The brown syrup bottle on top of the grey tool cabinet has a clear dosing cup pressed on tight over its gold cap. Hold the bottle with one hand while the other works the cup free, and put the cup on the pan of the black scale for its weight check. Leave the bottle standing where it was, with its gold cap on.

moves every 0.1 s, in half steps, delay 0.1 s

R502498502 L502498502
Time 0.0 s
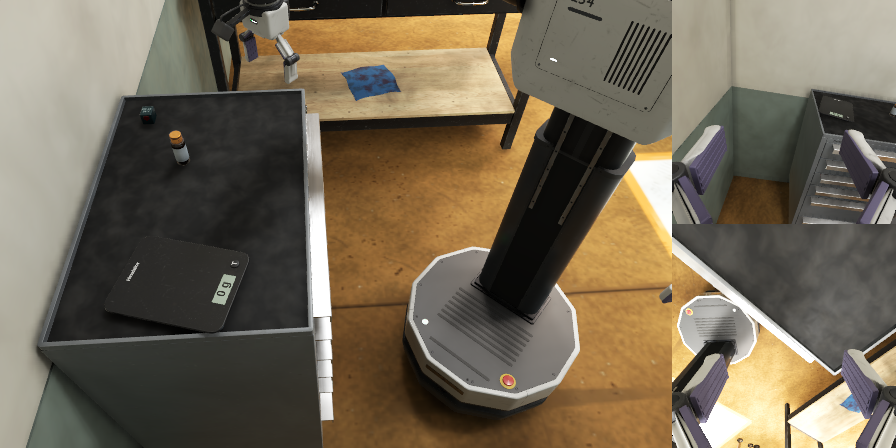C552 R468642458500600500425500566096e498564528 L593624309401507490489489599096e702564322

L495504506
L483512508500502500500
L460526516498506500500
L433540524498508500500
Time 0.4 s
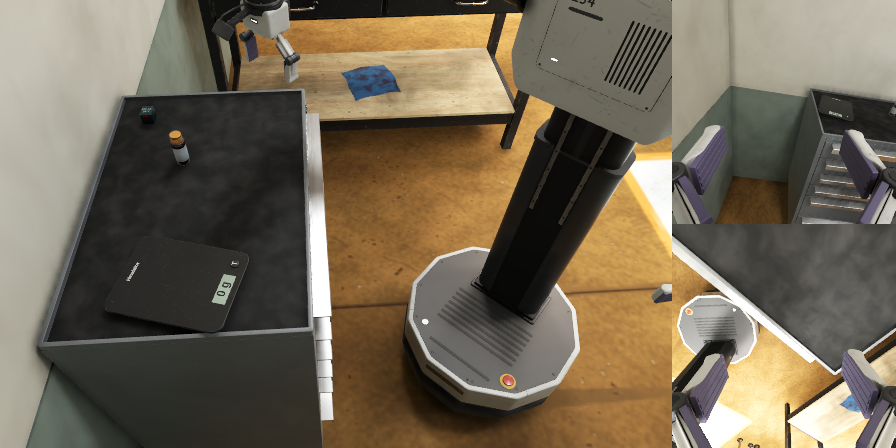C552 R469642458500600500425500566096e498564528 L591626310401507491490489599096e696562321

L415552532498510502500
L406558535498512502500
R498502502498502500500 L406558539498516502500
R494504499496502502500 L410556540496516502500
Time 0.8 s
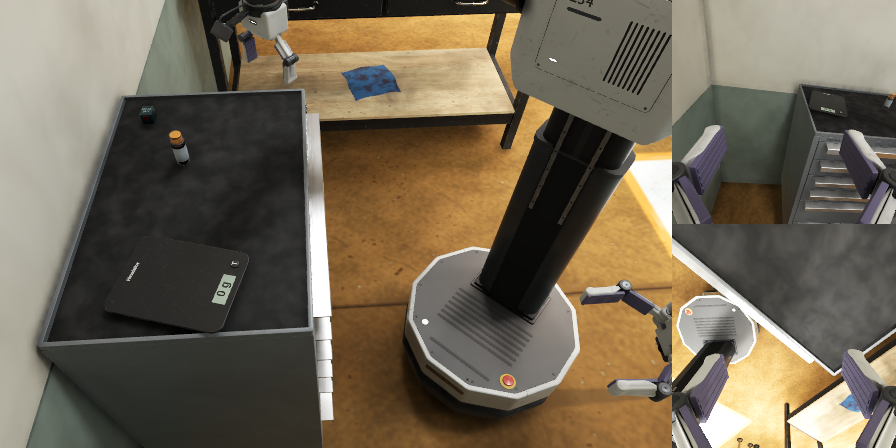C552 R468642458500600500425500566096e498564527 L575635315400507498497490600096e656557318

R480512494494506501500 L410554540496516502500
R463522490490510503500 L410554538496516502500
R449530489487512505500 L408554537498518502500
R443532489487512507500 L406554537496518502500
